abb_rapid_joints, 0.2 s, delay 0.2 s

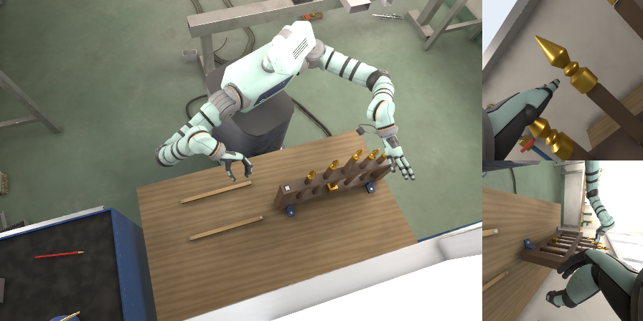R joints 13 75 60 128 138 -105 -19, 406 -377 252, 69 -18 -70, 26 97 0, 34, tips 13 16 105, 18 62 105, 4 62 105. L joints 101 46 -45 89 69 -86 71, 699 63 271, 44 -11 -89, -86 22 -45, 24, tips 47 -87 62, 22 -120 82, 3 -128 85. Torso joints 120. Base. Camera 710 -614 1224, -33 26 -91, 60 80 1
T_ROB_R: MoveAbsJ [12.6,74.6,60.0,127.7,138.1,-105.3,-18.6], vmax, fine, tool0;
T_ROB_R: g_MoveTo 33.7;
T_ROB_R: Set_thumb [12.5,15.9,104.8];
T_ROB_R: Set_index [18.3,62.2,105.4];
T_ROB_R: Set_middle [3.7,62.2,104.9];
T_ROB_L: MoveAbsJ [100.7,46.3,-44.9,88.9,69.4,-85.8,71.4], vmax, fine, tool0;
T_ROB_L: g_MoveTo 24.1;
T_ROB_L: Set_thumb [46.8,-87.4,62.2];
T_ROB_L: Set_index [22.0,-119.8,81.8];
T_ROB_L: Set_middle [3.1,-128.4,85.4];
Set_torso [119.8];
Set_base [0.0,0.0,0.0];

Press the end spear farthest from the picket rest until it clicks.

T_ROB_R: MoveAbsJ [12.4,74.7,60.9,127.8,138.6,-105.6,-18.3], vmax, fine, tool0;
T_ROB_R: Set_thumb [12.4,15.6,104.7];
T_ROB_R: Set_index [18.7,62.8,105.4];
T_ROB_R: Set_middle [3.7,62.6,105.0];
T_ROB_L: MoveAbsJ [102.9,46.3,-44.0,88.1,70.1,-86.9,71.1], vmax, fine, tool0;
T_ROB_L: Set_thumb [47.5,-86.9,62.3];
T_ROB_L: Set_index [22.0,-119.9,81.6];
T_ROB_L: Set_middle [3.2,-128.0,86.2];
Set_base [0.1,-0.1,0.0];
